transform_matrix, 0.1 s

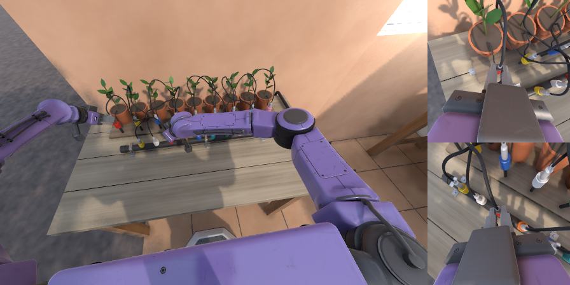R 583 127 101, 48 43 -77, 67 -74 0, 12. L 697 399 132, 57 -30 -77, -47 -88 0, 12. Base. Camera 121 -11 660, 57 -9 -82, -15 -99 0
right matrix: 0.571 0.669 0.475 0.583 0.512 -0.743 0.430 0.127 0.641 -0.002 -0.767 0.101; gripper: 0.012
left matrix: 0.676 -0.472 0.566 0.697 -0.362 -0.882 -0.303 0.399 0.642 0.000 -0.767 0.132; gripper: 0.012
base: 0.000 0.000 0.000

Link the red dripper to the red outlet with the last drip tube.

right matrix: 0.571 0.669 0.475 0.583 0.512 -0.743 0.430 0.127 0.641 -0.002 -0.767 0.091; gripper: 0.000
left matrix: 0.676 -0.472 0.566 0.697 -0.362 -0.882 -0.303 0.399 0.641 0.000 -0.767 0.122; gripper: 0.000
